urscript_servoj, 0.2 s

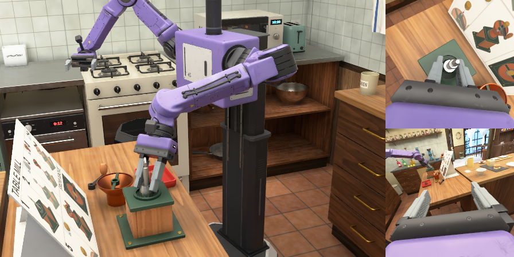R joints 152 27 -38 105 113 -118 74, 467 -368 242, 48 88 -7, 88 -48 1, 94. L joints 131 65 36 92 54 63 49, 613 500 126, 51 33 -80, 55 -84 0, 32. Torso joints 765. Base. Camera 1027 1376 650, -50 -79 -36, -84 54 -2
servoj([2.6472, 0.4706, -0.6706, 1.8392, 1.9735, -2.0608, 1.2908]) # right
rq_move(0) # right
servoj([2.2942, 1.1332, 0.6253, 1.6139, 0.9418, 1.1072, 0.8609]) # left
rq_move(167) # left
set_torso([0.765])
set_base([0.000, 0.000, 0.0000])

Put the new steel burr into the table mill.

servoj([2.2927, 1.1334, 0.6248, 1.6151, 0.9392, 1.1052, 0.8648]) # left
rq_move(113) # left
set_base([0.000, 0.000, -0.0001])
